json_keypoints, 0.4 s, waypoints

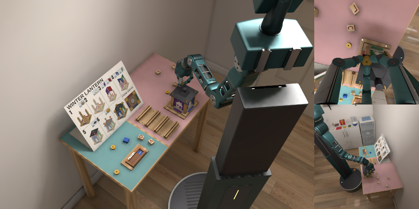R 501 146 138, 3 1 -100, -84 -54 -3, 20, tips 0 -18 152, 16 9 151, -16 9 152. Base. Camera -717 431 1469, 62 -7 -78, -10 -99 1
{"arm": {"points": [498.0, 145.0, 257.6, 518.0, 156.8, 138.2, 484.3, 135.4, 137.1], "thumb": [0.0, -18.2, 151.5], "index": [16.0, 9.2, 151.3], "middle": [-15.7, 9.1, 151.5]}, "base": [0.0, 0.0, 0.000]}

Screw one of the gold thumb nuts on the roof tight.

{"arm": {"points": [498.3, 144.6, 260.9, 513.8, 164.1, 141.3, 487.9, 127.0, 140.5], "thumb": [0.0, -21.6, 151.9], "index": [17.6, 10.6, 151.6], "middle": [-18.9, 10.8, 151.9]}}
